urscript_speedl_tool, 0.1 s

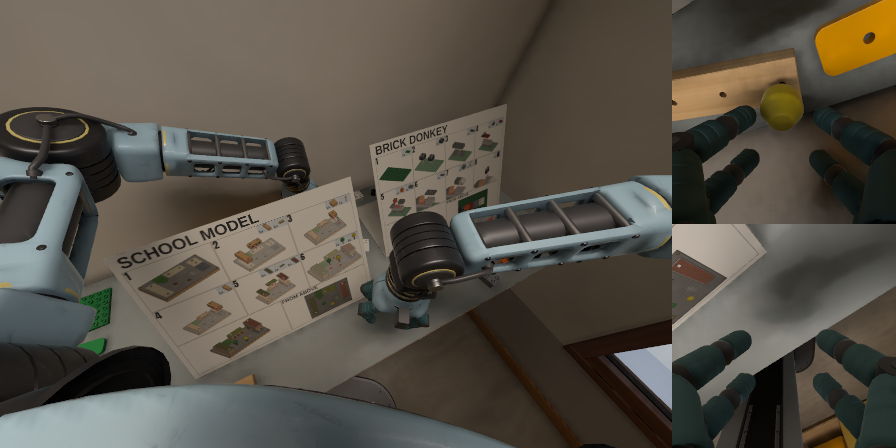R 99 454 134, 0 100 0, 98 0 -17, 45, tips 18 -30 131, 19 31 131, -19 30 131, -19 -31 131. L -91 516 448, -1 95 31, -100 -1 -2, 39, tips 19 28 130, 19 -27 131, -19 -27 131, -19 28 130. Base. Camera 587, 0 80 59, 100 0 0

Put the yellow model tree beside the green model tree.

speedl(in_tool([0.000, 0.000, 0.000, 0.00, 0.00, 0.00]), a=5) # right
rq_move(153) # right
set_thumb([0.000, 0.000, 0.000]) # right
set_index([0.000, 0.000, 0.000]) # right
set_middle([0.000, 0.000, 0.000]) # right
set_ring([0.000, 0.000, 0.000]) # right
speedl(in_tool([0.004, 0.003, 0.010, 0.00, 0.00, 0.00]), a=5) # left
rq_move(180) # left
set_thumb([0.000, 0.000, 0.000]) # left
set_index([0.000, 0.000, 0.000]) # left
set_middle([0.000, 0.000, 0.000]) # left
set_ring([0.000, 0.000, 0.000]) # left
set_base([0.000, 0.000, 0.00])
